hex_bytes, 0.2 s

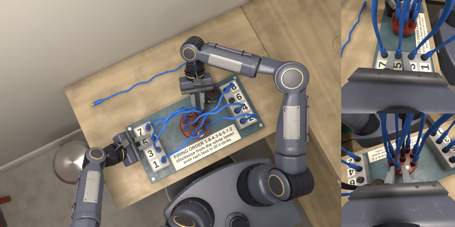R 100 1033 192, 13 68 -72, -98 0 -18, 19. L -83 1050 69, 70 63 34, 44 0 -90, 19. Base. Camera 1138, 0 99 16, 100 0 0

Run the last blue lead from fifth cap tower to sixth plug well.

6E28AE75D7616F28BCD4C7577A87617EA6F2817D4C800800800
